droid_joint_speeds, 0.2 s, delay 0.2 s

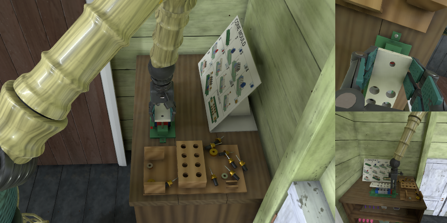R joints 133 28 0 119 -62 -21 18, 607 -371 932, 2 0 -100, -37 93 0, 58. Torso joints 766. Base. Camera -162 -662 1852, 63 22 -74, 33 -94 0

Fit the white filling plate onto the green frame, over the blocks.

[-0.02, 0.00, -0.01, -0.01, -0.01, 0.02, 0.00, 0.59, 0.000, 0.000, 0.000, 0.00]
